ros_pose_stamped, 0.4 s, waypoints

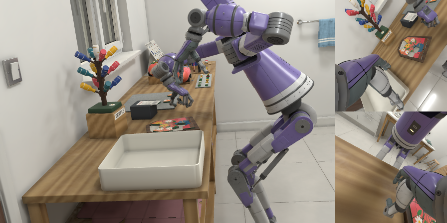R 392 28 47, 10 0 -100, -99 5 -10, 31, tips 16 15 108, 16 79 108, 6 43 74, -10 40 66. L 231 412 285, -27 18 -95, -94 17 30, 96, tips 15 12 123, 21 -106 124, 4 -106 125, -12 -107 122. Base. Camera -87 1833 560, 28 -92 -27, -96 -26 -11
right_pose: {position: {x: 0.3921, y: 0.0280, z: 0.0472}, orientation: {x: -0.688, y: 0.724, z: -0.035, w: 0.035}}
right_gripper: {position: 0.0309}
right_thumb: {thumb_x: 0.0156, thumb_y: 0.0151, thumb_z: 0.1077}
right_index: {index_x: 0.0160, index_y: 0.0789, index_z: 0.1083}
right_middle: {middle_x: 0.0064, middle_y: 0.0431, middle_z: 0.0739}
right_ring: {ring_x: -0.0100, ring_y: 0.0401, ring_z: 0.0659}
left_pose: {position: {x: 0.2315, y: 0.4125, z: 0.2850}, orientation: {x: 0.626, y: -0.762, z: -0.159, w: 0.047}}
left_gripper: {position: 0.0960}
left_thumb: {thumb_x: 0.0151, thumb_y: 0.0120, thumb_z: 0.1231}
left_index: {index_x: 0.0211, index_y: -0.1057, index_z: 0.1242}
left_middle: {middle_x: 0.0040, middle_y: -0.1062, middle_z: 0.1253}
left_ring: {ring_x: -0.0125, ring_y: -0.1069, ring_z: 0.1215}
base: {forward: 0.0000, left: 0.0000, turn_left: 0.000}

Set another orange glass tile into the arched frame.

right_pose: {position: {x: 0.4478, y: -0.1100, z: 0.0531}, orientation: {x: -0.507, y: 0.861, z: -0.039, w: 0.023}}
right_thumb: {thumb_x: 0.0151, thumb_y: 0.0152, thumb_z: 0.1084}
right_index: {index_x: 0.0152, index_y: 0.0787, index_z: 0.1090}
right_middle: {middle_x: 0.0065, middle_y: 0.0431, middle_z: 0.0740}
right_ring: {ring_x: -0.0099, ring_y: 0.0402, ring_z: 0.0655}
left_pose: {position: {x: 0.2317, y: 0.4122, z: 0.2850}, orientation: {x: 0.626, y: -0.762, z: -0.159, w: 0.047}}
base: {forward: 0.0001, left: 0.0000, turn_left: 0.000}
